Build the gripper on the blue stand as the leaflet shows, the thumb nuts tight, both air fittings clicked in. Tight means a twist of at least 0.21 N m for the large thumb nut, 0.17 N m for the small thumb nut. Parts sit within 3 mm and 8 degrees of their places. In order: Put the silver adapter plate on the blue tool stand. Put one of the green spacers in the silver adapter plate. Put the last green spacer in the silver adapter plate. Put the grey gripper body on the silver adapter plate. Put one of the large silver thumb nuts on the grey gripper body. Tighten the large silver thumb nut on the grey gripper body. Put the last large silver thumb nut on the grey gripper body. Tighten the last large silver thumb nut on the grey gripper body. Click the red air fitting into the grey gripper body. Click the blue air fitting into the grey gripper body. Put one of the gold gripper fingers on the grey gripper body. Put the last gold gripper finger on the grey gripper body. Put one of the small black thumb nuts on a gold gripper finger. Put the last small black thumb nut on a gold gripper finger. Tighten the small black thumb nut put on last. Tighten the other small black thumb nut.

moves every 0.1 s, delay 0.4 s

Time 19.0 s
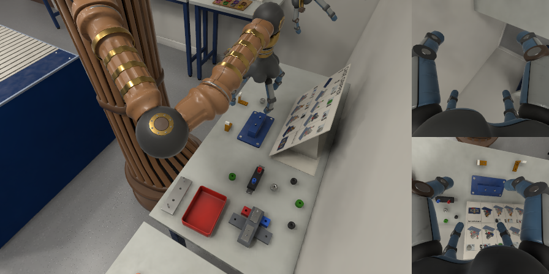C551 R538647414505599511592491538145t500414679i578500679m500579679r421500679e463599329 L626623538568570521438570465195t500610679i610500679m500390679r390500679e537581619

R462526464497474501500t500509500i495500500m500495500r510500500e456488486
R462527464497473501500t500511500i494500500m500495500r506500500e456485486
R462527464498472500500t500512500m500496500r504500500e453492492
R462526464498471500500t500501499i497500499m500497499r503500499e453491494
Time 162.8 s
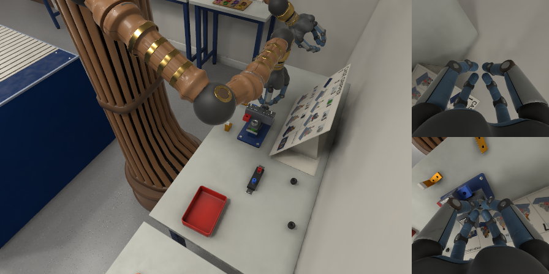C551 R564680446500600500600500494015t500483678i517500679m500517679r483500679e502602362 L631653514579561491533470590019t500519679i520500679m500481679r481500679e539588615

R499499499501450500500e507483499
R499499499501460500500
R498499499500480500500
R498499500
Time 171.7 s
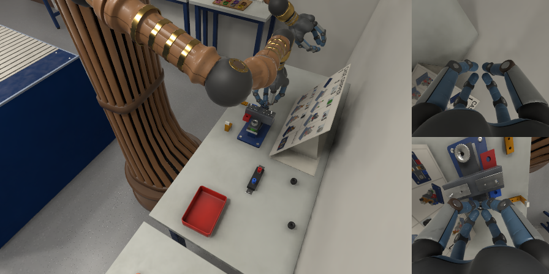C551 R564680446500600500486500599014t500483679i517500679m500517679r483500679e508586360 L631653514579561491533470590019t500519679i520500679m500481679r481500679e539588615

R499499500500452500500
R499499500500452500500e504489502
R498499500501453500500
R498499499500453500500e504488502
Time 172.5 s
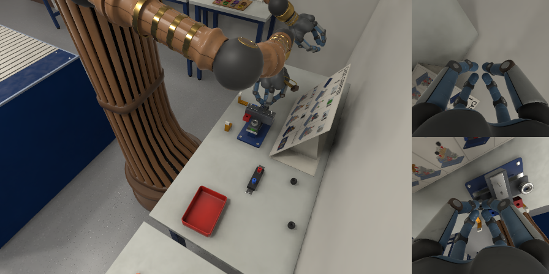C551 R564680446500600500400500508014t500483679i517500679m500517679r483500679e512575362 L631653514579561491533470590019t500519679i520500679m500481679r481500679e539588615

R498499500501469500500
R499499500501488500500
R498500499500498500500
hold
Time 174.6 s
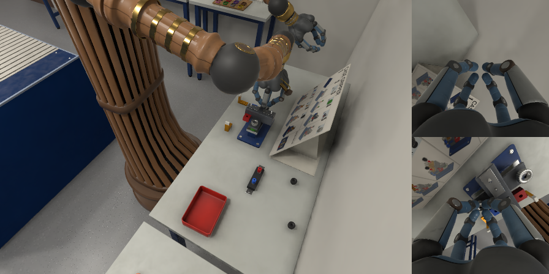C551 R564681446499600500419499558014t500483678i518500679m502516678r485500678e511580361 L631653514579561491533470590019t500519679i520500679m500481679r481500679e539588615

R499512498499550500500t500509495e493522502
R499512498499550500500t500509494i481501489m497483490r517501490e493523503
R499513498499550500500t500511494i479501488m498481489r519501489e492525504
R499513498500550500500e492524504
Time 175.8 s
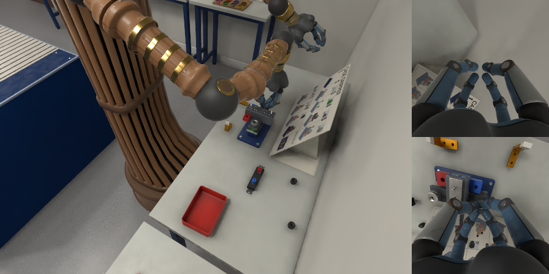C551 R564682446500600500596500527009t500486677i517499678m502515677r485498677e502603363 L631653514579561491533470590019t500519679i520500679m500481679r481500679e540588615

R499514500500553500500e486529513
R499514500499553499500e486529514
R499514500499554499500e486529516
R500515500500547500500e487526515
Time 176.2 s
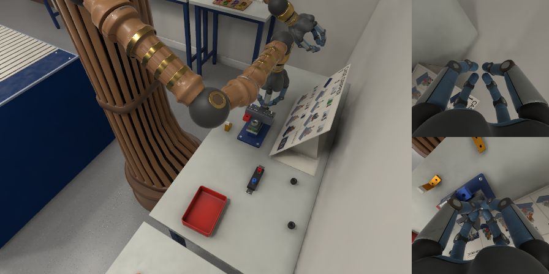C551 R564682446499600500588501452009t500486677i517498678m503515677r485498677e497613366 L631653514579561491533470590019t500519679i520500679m500481679r481500679e540588615

R500514500500526500500
R500514500499509499500
hold
R500514499
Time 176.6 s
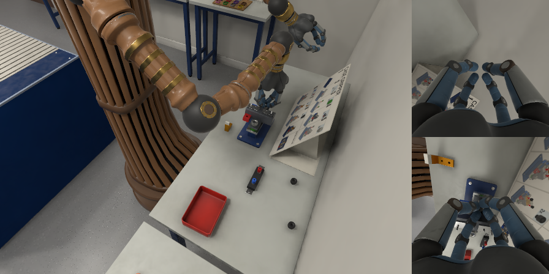C551 R563682446499600501533501406009t500486677i516492677m508515677r485507677e492623371 L631653514579561491533470590019t500519679i520500679m500481679r481500679e539588615

R500515499500504500500
R500516499500509500500
R500517499500516500500
R500518499499525500500e492515510
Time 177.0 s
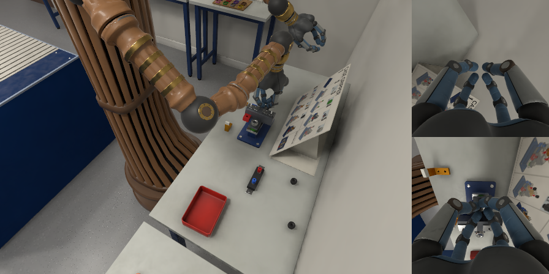C551 R563682446500600500526500404009t500486676i516491677m509515677r485508677e492624371 L631653514579561491533470590019t500519679i520500679m500481679r481500679e540588615

R500518499499527500500t500512493i478510487m489480488r521491488e492514511
R501518499499517500500
Rt500512493i477511486m487479487r521488487
Rm487478487
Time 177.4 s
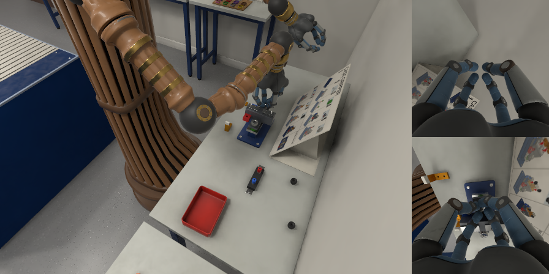C551 R563682446500600501505501400008t500487676i515490677m512515676r486511676e490627373 L631652514579561491533470590019t500519679i520500679m500481679r481500679e540588615

hold
R501515498t500511494i478505487m492479488r520493488
R501509498t500505498i487505493m492486493r512493493
R501503498t500497502i498505500m493498500r501493500
R500497498t500493503i505505502m493505502r494494503
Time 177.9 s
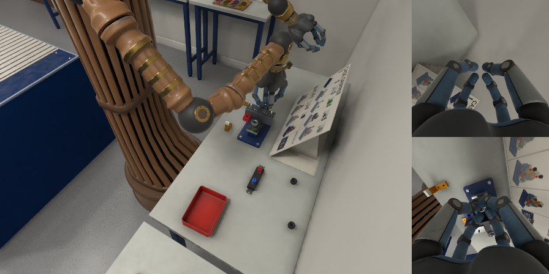C551 R563682446500600500492500400007t500488675i515489676m513514676r487513676e489629375 L631652514579561491533470590019t500519679i520500679m500481679r481500679e540588615

R500490498t500492504m492506503r493493503
R498482500i504504501m488507503r494493502
R497478499500496499500t500498501i502506501m493503501r497490501e508489495
R496478493500485500500r499494500e512477483
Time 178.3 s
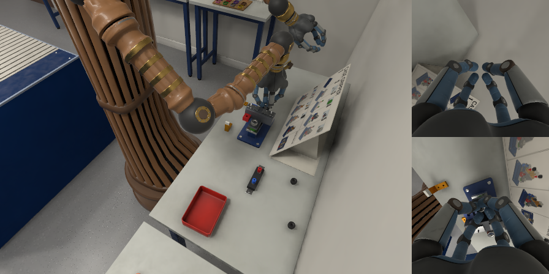C551 R564682446499600500491500400009t500486677i516492678m509514677r485510677e489629375 L631653514579561491533470590019t500519679i520500679m500481679r481500679e540588615

R497480488500476500500i500504500r501497500e516461471
R498484486500472500500e516455469
R497487487500471501500e510464476
R496488487500470501500e505476483
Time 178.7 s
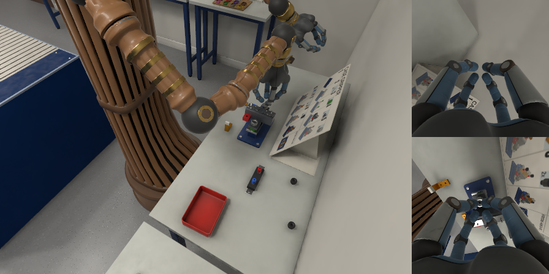C551 R563673445500600500501500400021t500480679i520499679m500520679r479500679e492624371 L631652514579561491533471590019t500519679i520500679m500481679r481500679e539588615

R496487487501470501500e502481486
R496486486501472501500e500482486
R497488488500478500500e500485489
R498494493500489500500
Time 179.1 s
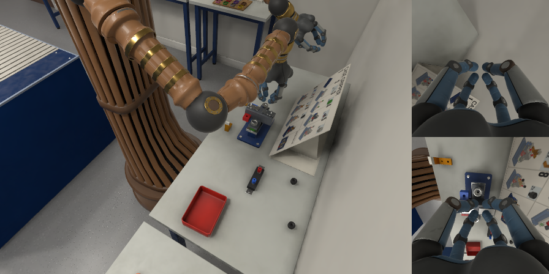C551 R563667439501600499543499410020t500480679i520500679m500520679r480500679e496609360 L631653514579561491533470590019t500519679i520500679m500481679r481500679e539588615

hold
hold
hold
Rt500498501i504500502m500502501r496500501
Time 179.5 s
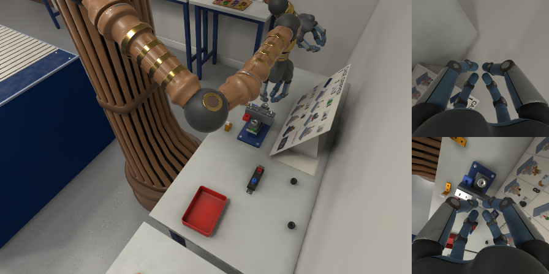C551 R562663435501600500569499427020t500480679i520500679m500520679r480500679e496603355 L631653514579561491533470590019t500519679i520500679m500481679r481500679e539587615

Rt500480506i524500508m500520506r477500508
Rt500450509i566500508m500552509r436500508
Rt500432503i608500486m500575502r394500488
Rt500437495i595500477m500570494r409500479
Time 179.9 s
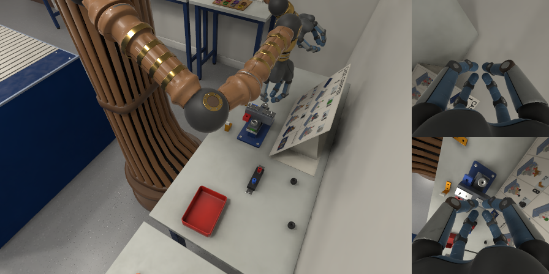C551 R562663435500600500569500428021t500480679i520500679m500520679r480500679e496603355 L631653514579561491533470590019t500519679i520500679m500481679r481500679e539587615

Rt500455491r435500471
Rt500477493i523500485
Ri509500493r485500488
Ri508500493r493500494
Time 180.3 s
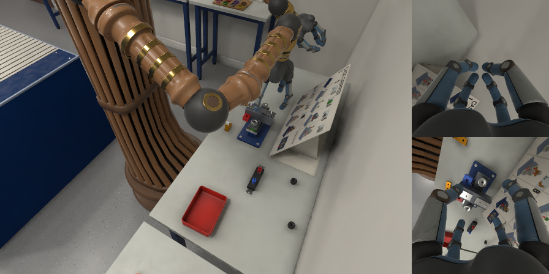C551 R562663435500600500569500427157t500412685i617500677m500589685r386500679e496603355 L631653514579561491533470590019t500519679i520500679m500481679r481500679e539587615

R497499498t500513500i507500494m500497500
R494499494500498500500t500517500m500491500
R491500490500497500500t500513500i502500498m500489500
R489500487500496500500t500506499m500490499
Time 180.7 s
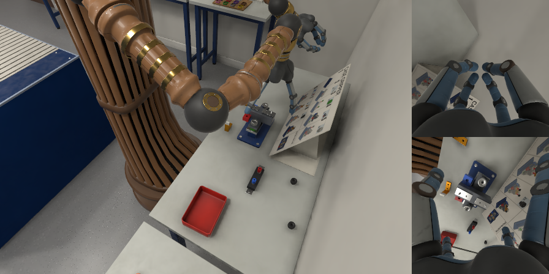C551 R562663435500600500569500427195t500389679i642500662m500609679r356500659e496603355 L631653514579561491533470590019t500519679i520500679m500481679r481500679e539587615

R487500484500495500500t500503500m500490499
R485500482500493500500t500504500m500489500
R484501479500492500500t500505500m500488500e485496483
R485502478500491500500t500507500m500488500e484495482
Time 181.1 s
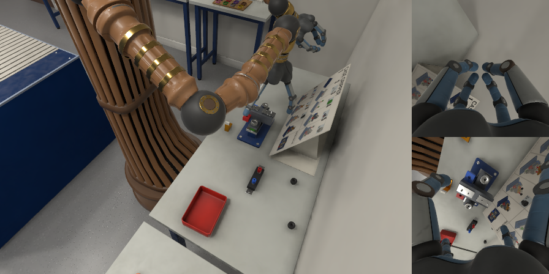C551 R559663431500600500572500430172t500406679i646500658m500597679r354500657e492603352 L631653514579561491533471590019t500519679i520500679m500481679r481500679e539588615

R486503477500491501500t500507500m500488500e484496484
R487504478500491501500t500507500m500488500e484497485
R489505478500490500500t500507500m500488500
R490506478500490500500t500508500m500488500
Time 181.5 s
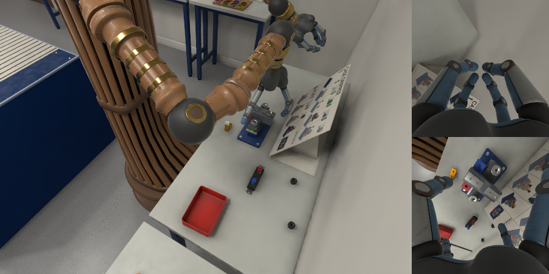C551 R553664423501600500580499440152t500412679i646500658m500583679r354500657e485602344 L631653514579561491533470590019t500519679i520500679m500481679r481500679e539588615

R491507477500491501500t500508500m500488500
R493508476500491500500t500508500m500488500
R494510475500491500500t500508500m500488500
R495511475500491500500t500511500m500488500e487494490
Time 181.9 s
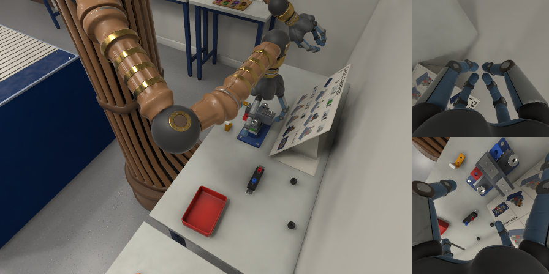C551 R548666413500600500588500452128t500421679i646500657m500569679r354500657e477601337 L631653514579561491533470590019t500519679i520500679m500481679r481500679e539588615

R497512475500491500500t500512500m500488500
R499513475499493500500t500512500m500488500
R500514476500495500500t500512500m500488500
R501515476t500512500m500488500
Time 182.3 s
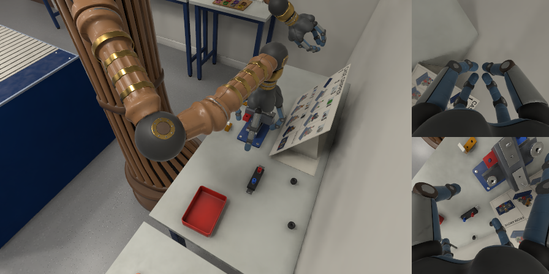C551 R546670403500600500594500465103t500432679i646500657m500555679r354500657e469600332 L631653514579561491533470590019t500519679i520500679m500481679r481500679e539588615

R502516477t500512500m500488500
R503515477t500512500m500487500
R503515478t500512500m500487500e495500498
R502514479t500512500m500492500
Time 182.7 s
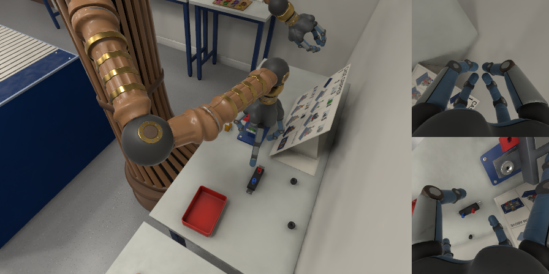C551 R546676394500600500596500473077t500446679i646500657m500543679r354500657e465600330 L631653514579561491533471590019t500519679i520500679m500481679r481500679e539588615

R502512481t500512500m500494499
R502511483t500512500m500496500
R502510485t500502499m500495498
R501508488t500510494i496500504m500482491r504500504
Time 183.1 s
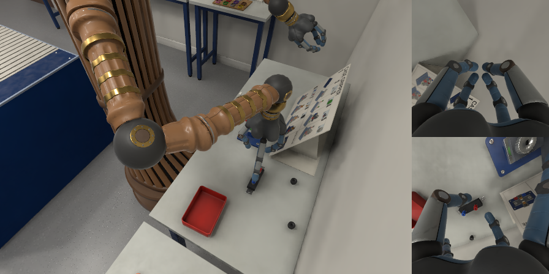C551 R548684383499600500596501473044t500463679i646500657m500527679r354500657e460601328 L631653514579561491533470590019t500519679i520500679m500481679r481500679e539587615

R500507489t500504500i500499500m500499500r500500501
R500505491t500502501i500500499
R500503493t500499503
Rt500504498i502500498m500494497
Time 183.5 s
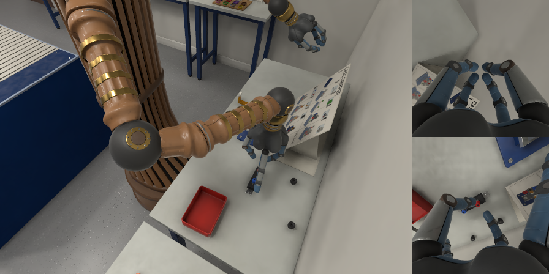C551 R549688377500600501596501473027t500473677i646500658m500519677r354500658e458602328 L631653514579561491533470590019t500519679i520500679m500481679r481500679e539587615

R499500499t500514492i500501500m500479487r503500503
Rt500501501i505500496m500502501r499500499
hold
R498503500i505500496
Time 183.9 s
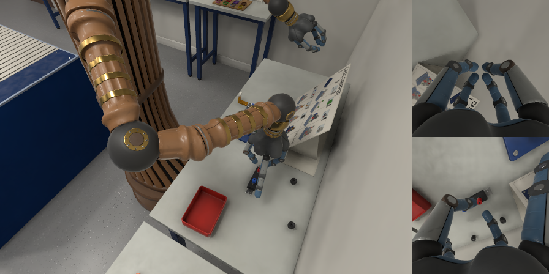C551 R550690374500600500596500473024t500477678i641500662m500520678r355500659e457602328 L631653514579561491533470590019t500519679i520500679m500481679r481500679e539587615

R498511499i504500496
R499518499i502500498e503506504
R499521499
R499519499
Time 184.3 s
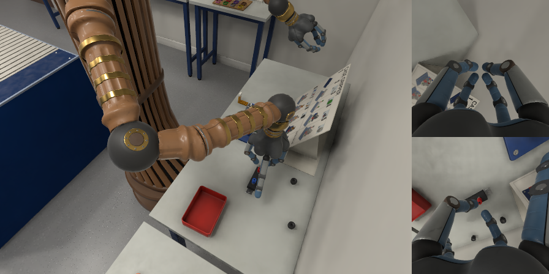C551 R550691374500600500596500473022t500478679i644500659m500520678r355500658e457603328 L631653514579561491533470590019t500519679i520500679m500481679r481500679e539587615

R498514500
R498508499
hold
R499500500
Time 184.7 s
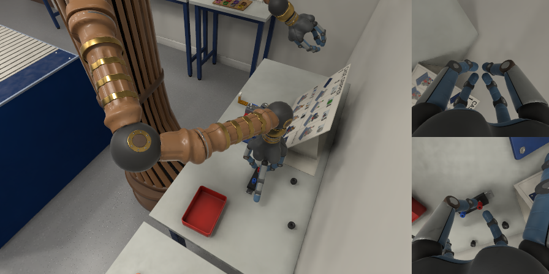C551 R550699373499600500596501473025t500478679i646500657m500522679r354500658e457606330 L631653514579561491533470590019t500519679i520500679m500481679r481500679e539588615

hold
hold
Rt500505500m500495500
Rt500506500
Rt500506500m500494500
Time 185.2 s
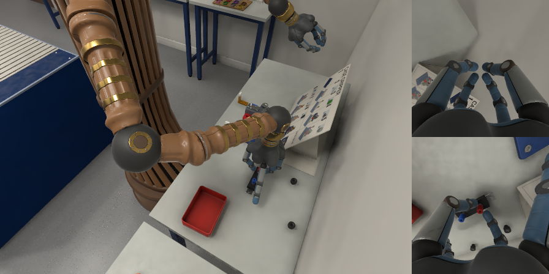C551 R550702373500600500596500473025t500478679i646500657m500522679r354500658e457607331 L631653514579561491533470590019t500519679i520500679m500481679r481500679e539588615

Rt500506500m500494500
Rt500506500m500494500
Rt500503498m500496498
Rt500510493i496500504m500485490r503500503
Rt500517488i493500506m500475482r507500506
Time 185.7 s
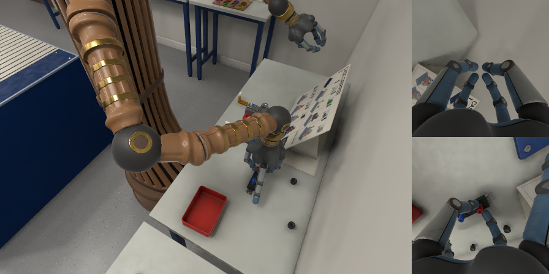C551 R550702373500600500596500473014t500484679i646500657m500517679r354500658e457607331 L631653514579561491533470590019t500519679i520500679m500481679r481500679e539588615

Rt500520487i493500506m500471480r507500506
Ri492500506m500472481r508500506
Ri492500506r508500506
Ri492500506r508500506
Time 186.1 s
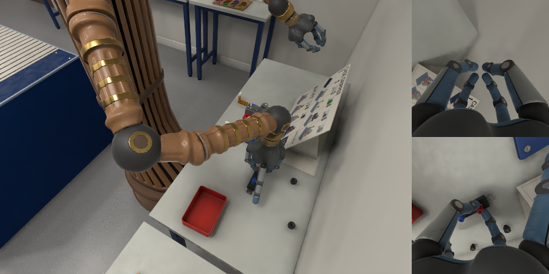C551 R550702373500600500596500473010t500486679i645500659m500515679r355500659e457607331 L631653514579561491533470590019t500519679i520500679m500481679r481500679e539588615

R498496500i492500505r508500505
R499486500i492500505r508500505
R499474503i492500505r506500504e504488495
R497466511500502500500i492500505r507500504e506486495
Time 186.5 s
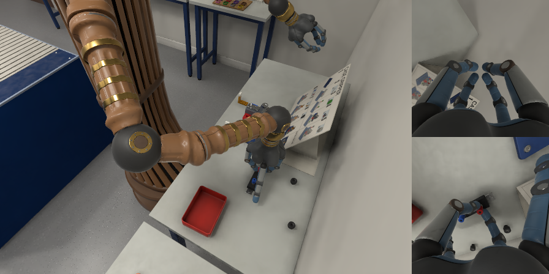C551 R550702373500600500596500473008t500486678i635500667m500514678r365500667e457607331 L631653514579561491533470590019t500519679i520500679m500481679r481500679e539588615

R495464521500503500500e508489498
R494466531500504500500i497500501r502500501e512494502
R494469538500505500500i499500500r502500501e516497505
R493472542500506501500e520499508
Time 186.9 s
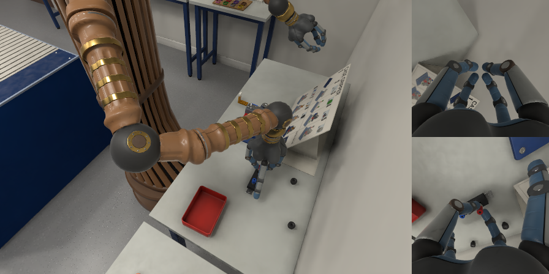C551 R550696374500600500596500473008t500486678i626500672m500514678r373500672e457605329 L631653514579561491533470590019t500519679i520500679m500481679r481500679e539588615

R493476543500506501500i497500501e521501511
R493481545500506500500e522504514
R492486547500507500500i496500501r502500501e524506517
R492492548501506501500e525509519
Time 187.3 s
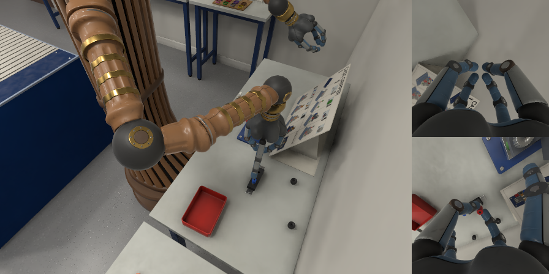C551 R548680389501600500594499466008t500486678i621500675m500514678r378500675e463601330 L631653514579561491533470590019t500519679i520500679m500481679r481500679e539588615

R492497548501505501500e524512522
R492501546500505500500e522513523
R493505539500504500500e519512522
R494510530501503500500e513512518
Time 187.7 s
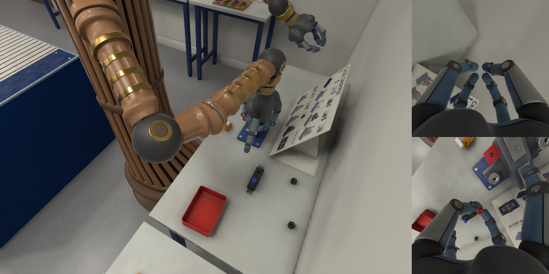C551 R545672409500600499590499456008t500486678i616500676m500514678r380500676e473604336 L631653514579561491533470590019t500519679i520500679m500481679r481500679e539588615

R495512519
R497513508
R498510502
R499505499
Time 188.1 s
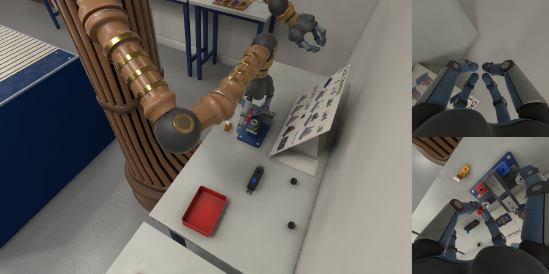C551 R543674428499600500587500450008t500486678i616500676m500514678r381500676e481609345 L631653514579561491533471590019t500519679i520500679m500481679r481500679e539588615

hold
hold
R498499501
R498499502
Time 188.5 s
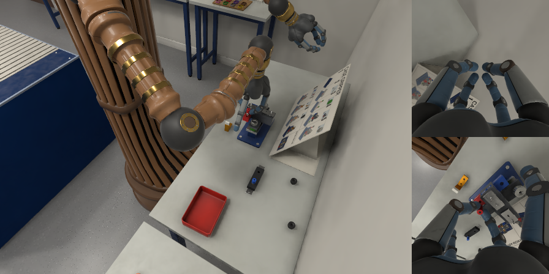C551 R542679431499600500586501449008t500486678i616500676m500514678r381500676e481612347 L631653514579561491533470590019t500519679i520500679m500481679r481500679e539588615

R498500502
hold
hold
hold
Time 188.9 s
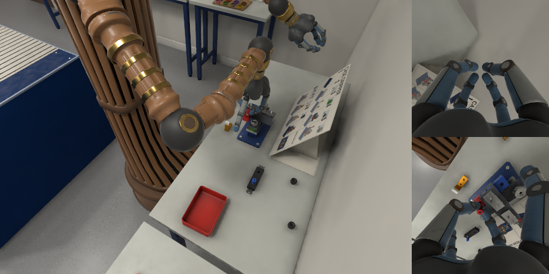C551 R542679432500600500586501450008t500486678i616500676m500514678r381500676e481612347 L631653514579561491533470590019t500519679i520500679m500481679r481500679e539588615

R499500500
hold
R499501500
R499503500
R498504500
R498504499
hold
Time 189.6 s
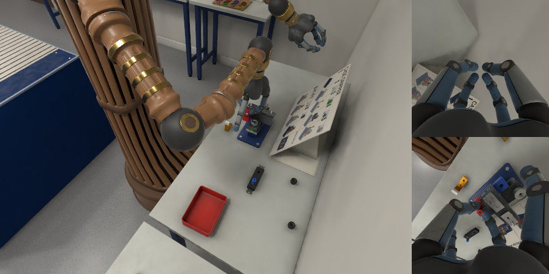C551 R542679432500600500586501450008t500486678i616500676m500514678r381500676e481612348 L631653514579561491533470590019t500519679i520500679m500481679r481500679e539588615

hold
hold
R499502500t500527481i501500500m501462470
R499505500t500530478m501458465
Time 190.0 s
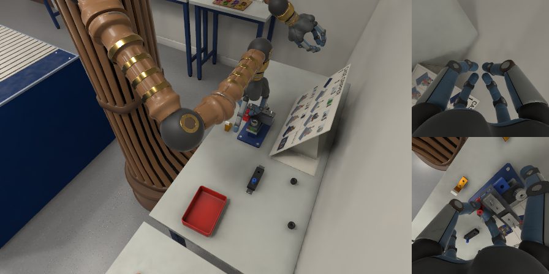C551 R542681432500600500586501450008t500486678i616500676m499514678r381500676e481613348 L631653514579561491533470590019t500519679i520500679m500481679r481500679e539588615

R499506499t500530477i500500501m501457464
R500505499i499500501
R500506499
R501508498
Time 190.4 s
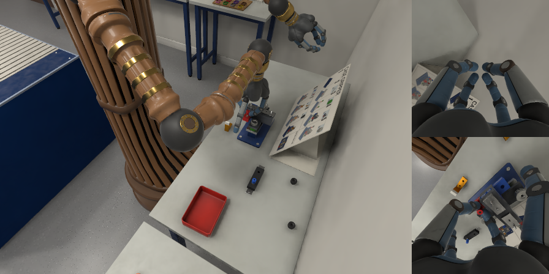C551 R542682432499600500586501450008t500487678i617500676m499514678r381500676e480613348 L631653514579561491533470590019t500519679i520500679m500481679r481500679e539588615

R501509498
R501509498
hold
hold
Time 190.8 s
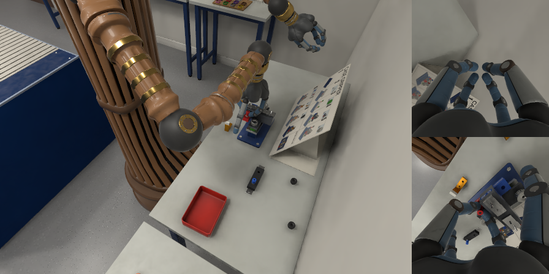C551 R542683432500600500586501450007t500487677i616500677m499514678r381500676e480614348 L631653514579561491533470590019t500519679i520500679m500481679r481500679e539588615

R500505499e502498500
R499502499
R499500500
R498498500
R498496500500501499500
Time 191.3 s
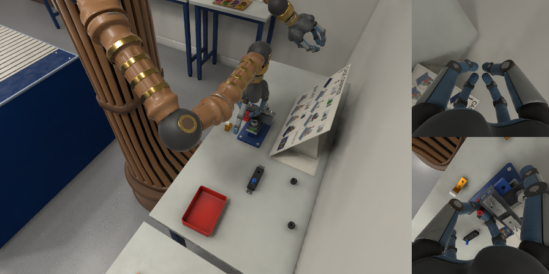C551 R542683432499600500586501450007t500487677i616500677m499514677r381500676e480613348 L631653514579561491533470590019t500519679i520500679m500481679r481500679e539588615

R499495500
R499496500500500500500
hold
R498497501
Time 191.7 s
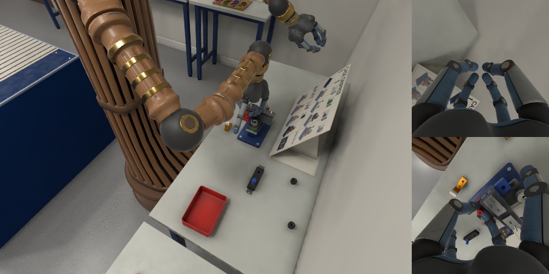C551 R542683432500600500586500449007t500487677i616500677m499514678r381500676e480613348 L631653514579561491533470590019t500519679i520500679m500481679r481500679e539588615

hold
Rt500523484m500465474
R498499501t500508496m500487493
R498500501t500499500m500501500
